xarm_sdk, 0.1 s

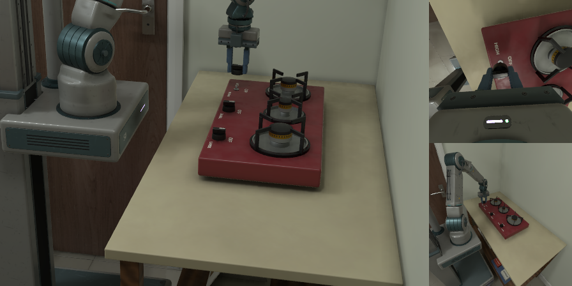R 413 302 948, 0 0 -100, 100 -10 0, 34. Base. Camera 597 -1652 1627, -11 90 -42, 99 14 3
arm.set_servo_cartesian([413.5, 301.9, 948.2, 179.9, -0.1, 84.4])
arm.set_gripper_position(260)
base.move(0.0, 0.0, 0.0)

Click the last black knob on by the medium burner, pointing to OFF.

arm.set_servo_cartesian([413.5, 302.1, 941.0, 179.9, -0.2, 84.4])
arm.set_gripper_position(0)
base.move(0.1, 0.0, 0.0)
